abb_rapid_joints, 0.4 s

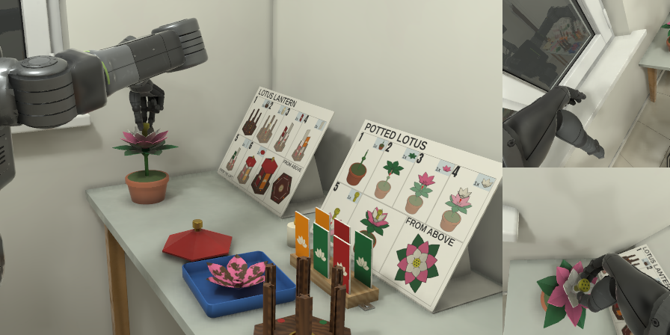R joints 103 39 -110 77 -110 58 -120, 636 -269 215, -1 0 -100, 97 -23 -1, 26, tips 15 27 124, 24 68 126, 6 68 125, -10 40 60, -22 40 54. L joints 92 61 -61 126 74 -97 60, 411 237 356, 0 0 -100, -100 0 0, 96, tips 15 12 123, 21 -106 124, 4 -106 125, -13 -107 122, -28 -104 102. Torso joints 333. Camera -967 -557 591, 95 0 -30, 0 -100 0
T_ROB_R: MoveAbsJ [102.6,39.1,-110.0,76.9,-109.9,58.3,-119.8], vmax, fine, tool0;
T_ROB_R: g_MoveTo 26.1;
T_ROB_R: Set_thumb [14.5,27.1,124.0];
T_ROB_R: Set_index [23.6,67.8,125.5];
T_ROB_R: Set_middle [6.0,68.5,125.3];
T_ROB_R: Set_ring [-9.7,40.3,60.0];
T_ROB_R: Set_little [-21.5,39.5,54.1];
T_ROB_L: MoveAbsJ [91.6,61.1,-60.8,125.9,74.4,-96.8,59.6], vmax, fine, tool0;
T_ROB_L: g_MoveTo 96.0;
T_ROB_L: Set_thumb [15.1,12.0,123.1];
T_ROB_L: Set_index [21.1,-105.6,124.2];
T_ROB_L: Set_middle [4.0,-106.2,125.3];
T_ROB_L: Set_ring [-12.5,-106.9,121.5];
T_ROB_L: Set_little [-28.1,-104.4,102.2];
Set_torso [332.9];

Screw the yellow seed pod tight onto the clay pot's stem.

T_ROB_R: MoveAbsJ [101.4,42.6,-108.7,75.4,-100.0,48.5,-145.0], vmax, fine, tool0;
T_ROB_R: g_MoveTo 7.2;
T_ROB_R: Set_thumb [15.5,31.2,124.0];
T_ROB_R: Set_index [23.7,61.9,125.5];
T_ROB_R: Set_middle [6.0,63.5,125.3];
T_ROB_R: Set_ring [-9.7,40.3,66.0];
T_ROB_R: Set_little [-21.5,39.5,60.0];
T_ROB_L: MoveAbsJ [91.4,61.2,-61.0,126.0,74.2,-96.6,59.6], vmax, fine, tool0;
Set_torso [334.5];
